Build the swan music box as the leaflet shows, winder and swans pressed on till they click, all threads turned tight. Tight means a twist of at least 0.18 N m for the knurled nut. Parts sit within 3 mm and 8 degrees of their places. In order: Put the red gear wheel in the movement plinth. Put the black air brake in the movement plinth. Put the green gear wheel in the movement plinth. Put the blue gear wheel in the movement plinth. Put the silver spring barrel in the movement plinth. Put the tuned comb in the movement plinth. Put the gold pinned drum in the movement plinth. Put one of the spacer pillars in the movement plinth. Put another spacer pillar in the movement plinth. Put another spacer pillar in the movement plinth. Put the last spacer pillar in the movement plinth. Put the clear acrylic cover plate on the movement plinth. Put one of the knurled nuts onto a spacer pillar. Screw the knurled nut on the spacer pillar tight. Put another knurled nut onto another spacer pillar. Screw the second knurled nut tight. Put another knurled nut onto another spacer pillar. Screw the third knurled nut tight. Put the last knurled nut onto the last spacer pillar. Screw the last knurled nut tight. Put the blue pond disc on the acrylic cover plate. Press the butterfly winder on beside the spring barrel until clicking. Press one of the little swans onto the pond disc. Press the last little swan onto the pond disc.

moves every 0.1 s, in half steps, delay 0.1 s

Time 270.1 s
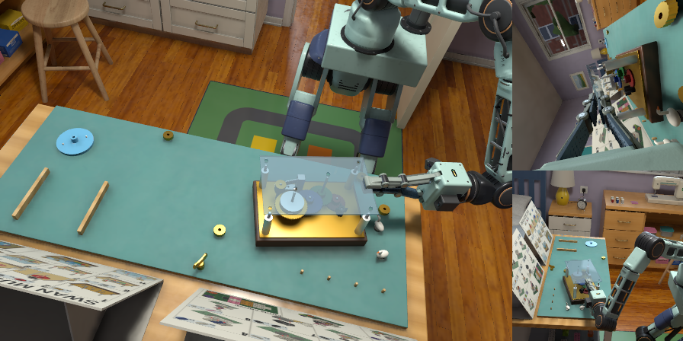C551 R573659372400497495497600500005e624586417

R500498500500498502500
hold
hold
hold
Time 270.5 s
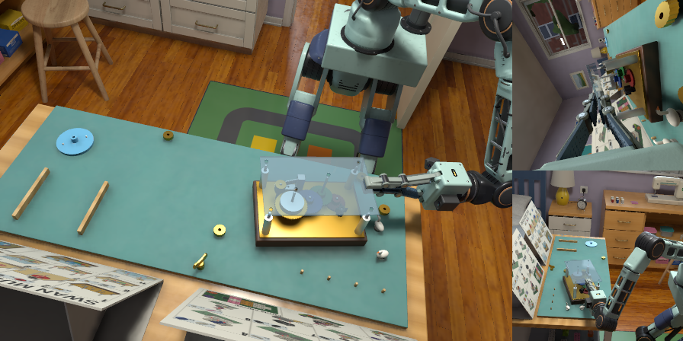C551 R574659371400497494497600500005e624586417

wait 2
R500502502
R500506502499500502500
R500508502
R500506502
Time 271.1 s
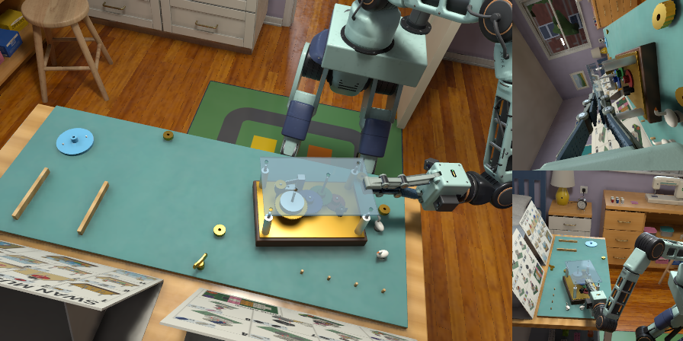C551 R574660372400496494496600500005e624587417

R500506502498500500500
R500508500
R500508500
R500508500
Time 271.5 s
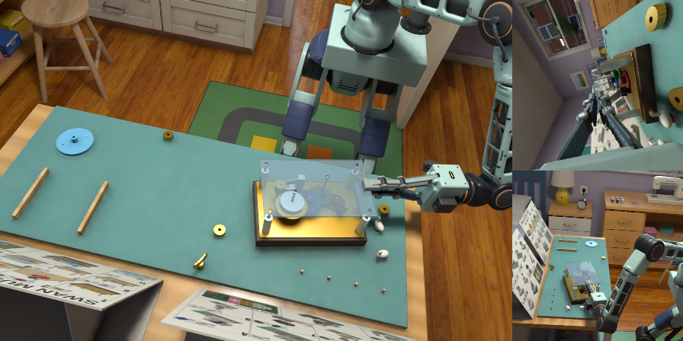C551 R574662372400497495497600499005e625588416

R500510500
R500516500
R500516500
R500516500
